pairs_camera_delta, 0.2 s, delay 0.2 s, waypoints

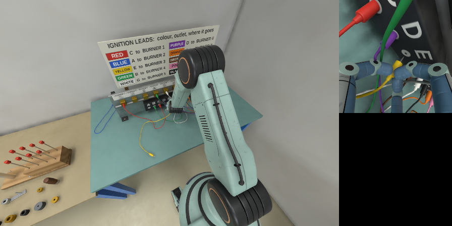R 12 -67 896, -9 -13 99, 70 -71 -3, 6, tips 0 -13 133, 5 3 129, -10 9 133. Base. Camera 1547, 0 -62 -78

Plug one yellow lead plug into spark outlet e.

position x=-4 y=-8 z=+6 rotation rx=+0.2 ry=+0.8 rz=+0.2 grip=-6 thumb thumb_x=+0 thumb_y=+10 thumb_z=-6 index index_x=-4 index_y=-3 index_z=-2 middle middle_x=+9 middle_y=-9 middle_z=-8 | base forward=+0 left=+0 turn_left=+0.0
